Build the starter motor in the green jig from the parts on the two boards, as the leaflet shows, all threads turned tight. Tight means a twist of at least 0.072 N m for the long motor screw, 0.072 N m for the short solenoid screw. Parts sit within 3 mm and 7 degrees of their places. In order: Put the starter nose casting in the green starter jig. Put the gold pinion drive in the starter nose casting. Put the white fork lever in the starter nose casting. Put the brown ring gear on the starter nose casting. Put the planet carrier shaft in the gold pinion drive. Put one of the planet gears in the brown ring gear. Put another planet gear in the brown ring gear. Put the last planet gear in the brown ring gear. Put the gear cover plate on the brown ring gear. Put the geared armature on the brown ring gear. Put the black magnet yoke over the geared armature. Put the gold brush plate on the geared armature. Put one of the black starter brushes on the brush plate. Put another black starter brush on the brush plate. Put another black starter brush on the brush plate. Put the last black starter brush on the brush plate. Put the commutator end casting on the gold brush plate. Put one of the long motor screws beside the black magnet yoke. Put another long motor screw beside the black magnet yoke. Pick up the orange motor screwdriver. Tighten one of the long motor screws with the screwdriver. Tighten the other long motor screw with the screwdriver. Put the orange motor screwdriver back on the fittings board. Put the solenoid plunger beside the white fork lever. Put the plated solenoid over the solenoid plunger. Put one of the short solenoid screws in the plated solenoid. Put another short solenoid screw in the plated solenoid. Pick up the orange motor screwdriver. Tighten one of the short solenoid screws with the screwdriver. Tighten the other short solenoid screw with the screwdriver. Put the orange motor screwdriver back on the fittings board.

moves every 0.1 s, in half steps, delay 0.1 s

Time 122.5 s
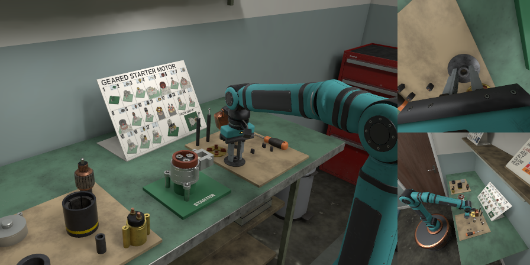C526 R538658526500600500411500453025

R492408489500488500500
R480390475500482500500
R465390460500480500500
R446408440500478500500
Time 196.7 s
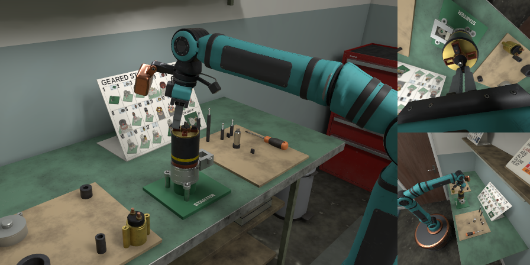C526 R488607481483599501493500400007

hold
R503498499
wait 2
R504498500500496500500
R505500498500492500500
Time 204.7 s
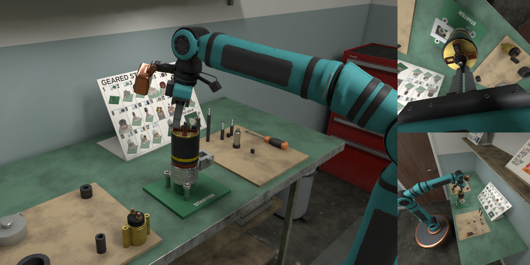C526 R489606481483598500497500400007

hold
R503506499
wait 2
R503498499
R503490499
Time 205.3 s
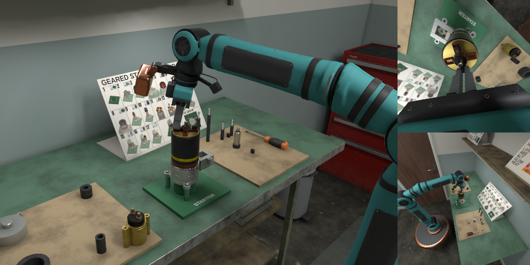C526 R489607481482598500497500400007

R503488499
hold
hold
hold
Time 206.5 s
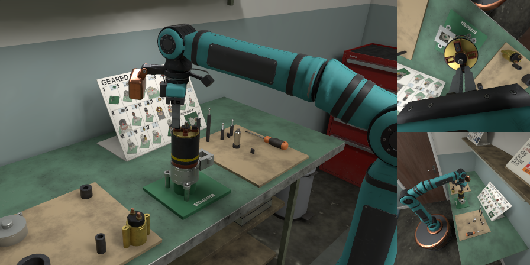C526 R488606481499600499497499400007

R503506499
R503498499
hold
hold
R501498498500500500510
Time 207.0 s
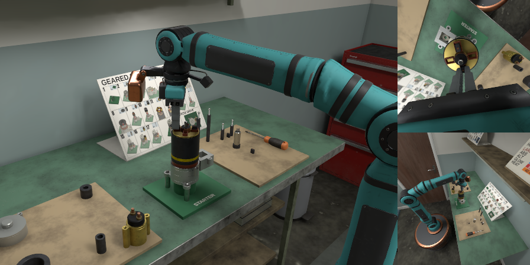C526 R488607481500600499497499400007

R501498498500500500507
hold
hold
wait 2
R503484499
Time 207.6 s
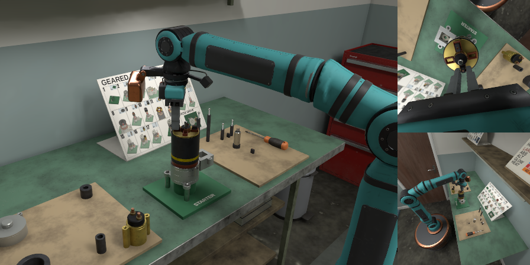C526 R488607481500600499497499400014

R504468500
R511452509
R524446518502502501500
R548462541501512503500
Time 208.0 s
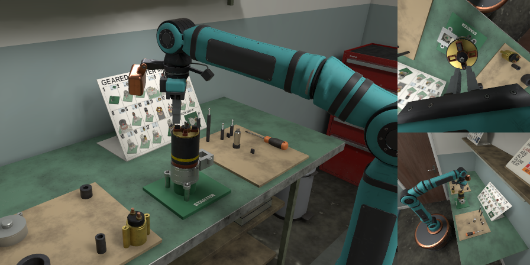C526 R489602482500600499497499400014

R571488558501524503500
R586516573501532503500
R590534577501532503536
R591546580501530503500
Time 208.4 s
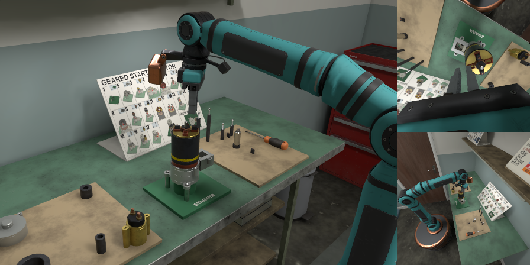C526 R502600493498600500482499402014

R592548578502530501500
R592548578503530502500
R592546578503528502500
R592548578503526502500
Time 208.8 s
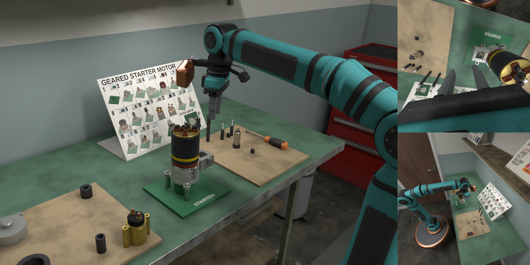C526 R519609508496600501463499407049

R592548578502522501500
R592548578502520501500
R591548580502520501500
R590552577503522499500
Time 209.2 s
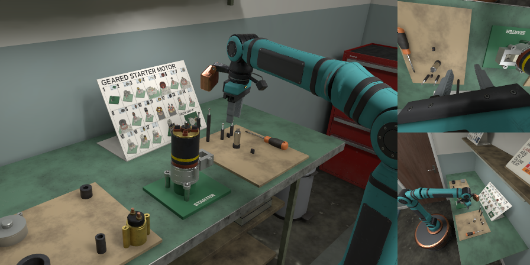C526 R535618523494600502450499413050

R587560573504522500500
R581572568504524500500
R572586560503524502500
R553594545502522501500
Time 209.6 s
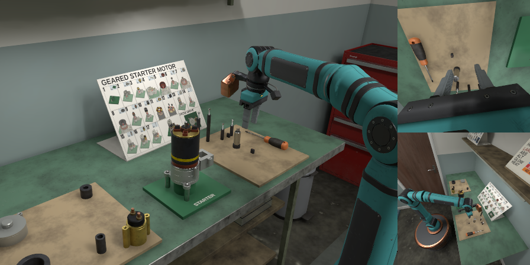C526 R551630537493600504438499422050

R535596531503518499500
R517578514503514499500
R507554504503510499500
R503524499
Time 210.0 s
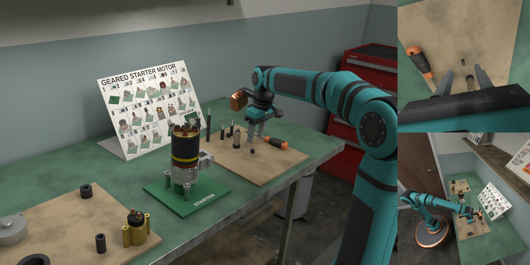C526 R557647543493600505429499429050

hold
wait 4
R500498496
hold
hold
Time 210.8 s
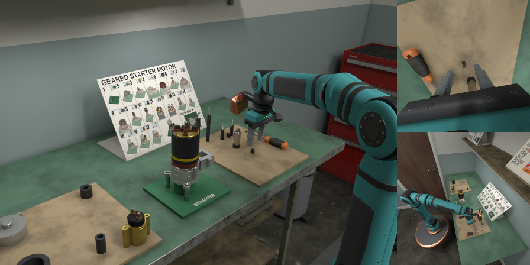C526 R557649543494600506428500430050

R499496497
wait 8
R501506498500502500470
R501516498500504500500
R501530498500504500500
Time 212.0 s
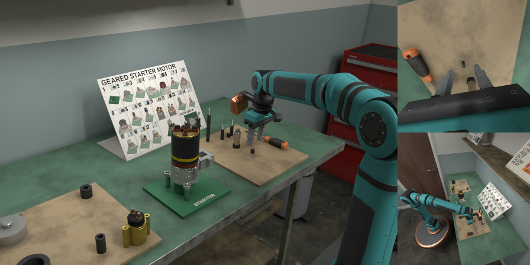C526 R557649543494600506428500430037

R500538496500506500500
R500536496
R502524497
R501510498
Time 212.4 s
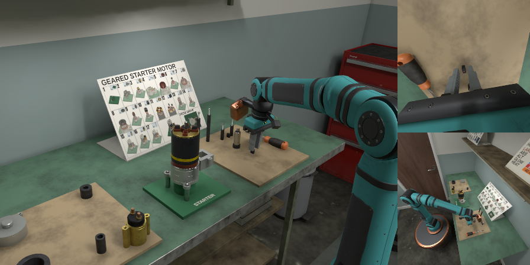C526 R557656543494600506426500433020

R501502498
hold
R499498497500500500480
hold
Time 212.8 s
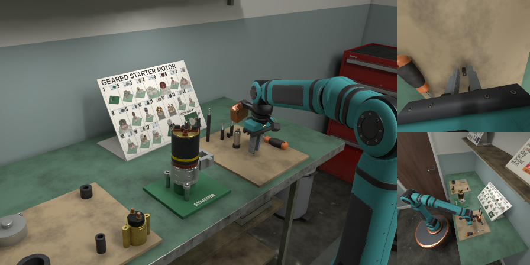C526 R557658543494600506426500433020

hold
hold
hold
hold
R500486496
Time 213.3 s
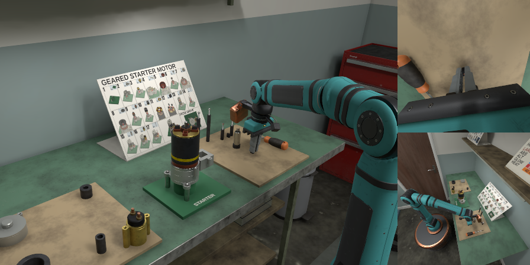C526 R557658543494600506426499433007

R497470494502504501500
R484450480502510501500
R468434462500516500500
R451424443500520500500
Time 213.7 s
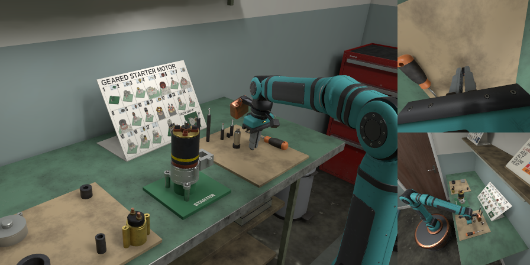C526 R555652541494600507423500436007

R441422433500522500500
R436422426500522500500
R434424425500522500500
R434422425499522502500
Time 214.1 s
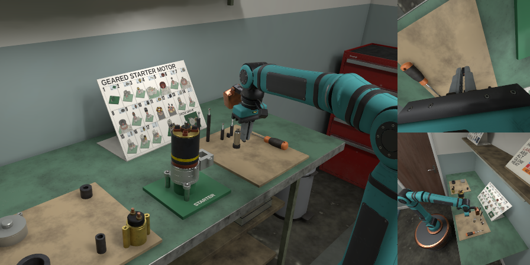C526 R544638528496600508415500447007

R434424425499524502500
R434424425499524502500
R434424425499522502500
R436424426497520501500
